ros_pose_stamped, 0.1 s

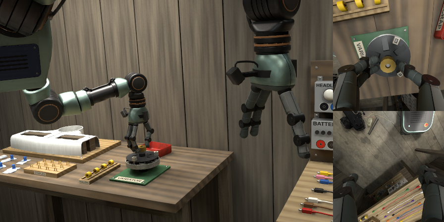R 447 -431 1121, 0 0 -100, 0 100 0, 126, tips 0 -75 146, 12 74 147, -12 74 147. L 465 363 903, 0 0 -100, 90 44 0, 41, tips 0 30 145, 12 -28 146, -12 -28 147. Base. Camera 28 -981 1323, 37 91 -21, 92 -39 -7
right_pose: {position: {x: 0.4472, y: -0.4311, z: 1.1209}, orientation: {x: 0.000, y: -1.000, z: -0.001, w: 0.001}}
right_gripper: {position: 0.1261}
right_thumb: {thumb_x: 0.0000, thumb_y: -0.0749, thumb_z: 0.1456}
right_index: {index_x: 0.0115, index_y: 0.0736, index_z: 0.1467}
right_middle: {middle_x: -0.0115, middle_y: 0.0736, middle_z: 0.1467}
left_pose: {position: {x: 0.4649, y: 0.3633, z: 0.9034}, orientation: {x: 0.529, y: 0.849, z: 0.000, w: 0.003}}
left_gripper: {position: 0.0411}
left_thumb: {thumb_x: 0.0000, thumb_y: 0.0297, thumb_z: 0.1453}
left_index: {index_x: 0.0115, index_y: -0.0285, index_z: 0.1464}
left_middle: {middle_x: -0.0115, middle_y: -0.0285, middle_z: 0.1469}
base: {forward: 0.0000, left: 0.0000, turn_left: 0.000}

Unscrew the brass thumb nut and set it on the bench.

right_pose: {position: {x: 0.4470, y: -0.4312, z: 1.1210}, orientation: {x: 0.000, y: -1.000, z: 0.000, w: 0.000}}
left_pose: {position: {x: 0.4649, y: 0.3630, z: 0.9036}, orientation: {x: 0.608, y: 0.794, z: -0.001, w: 0.003}}
left_gripper: {position: 0.0416}
left_thumb: {thumb_x: 0.0000, thumb_y: 0.0301, thumb_z: 0.1452}
left_index: {index_x: 0.0115, index_y: -0.0277, index_z: 0.1468}
left_middle: {middle_x: -0.0115, middle_y: -0.0288, middle_z: 0.1470}
